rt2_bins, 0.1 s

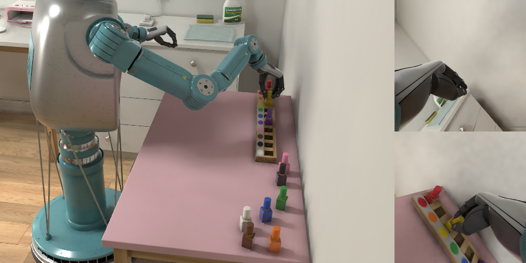R 682 -179 824, 0 0 -100, 98 -18 0, 13, tips 15 32 125, 22 61 125, 4 60 125. L 476 337 854, 71 1 -71, -71 -1 -71, 0, tips 14 -43 124, 21 -53 125, 4 -49 125. Base. Camera -112 -1529 1560, 31 81 -51, 94 -34 3

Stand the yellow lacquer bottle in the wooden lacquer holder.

0 128 128 128 128 128 128 211 128 127 128 128 129 128 128 129 128 128 128 128 128 128 128 255 128 128 128 128 128 128 128 128 128 128 128 128
